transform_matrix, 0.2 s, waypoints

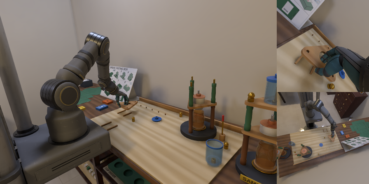R 484 267 85, 0 0 -100, 99 -12 0, 23, tips 13 21 104, 18 55 105, 4 57 105. Base. Camera -94 -618 492, 60 74 -30, 76 -65 -8
matrix: 0.118 0.993 -0.001 0.484 0.993 -0.118 -0.004 0.267 -0.004 -0.001 -1.000 0.085; gripper: 0.023; thumb: 0.013 0.021 0.104; index: 0.018 0.055 0.105; middle: 0.004 0.057 0.105
base: 0.000 0.000 0.000

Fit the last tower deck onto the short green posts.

matrix: 0.263 0.965 -0.002 0.505 0.965 -0.263 -0.005 0.215 -0.005 0.000 -1.000 0.136; gripper: 0.007; thumb: 0.014 0.033 0.101; index: 0.018 0.047 0.103; middle: 0.004 0.053 0.104
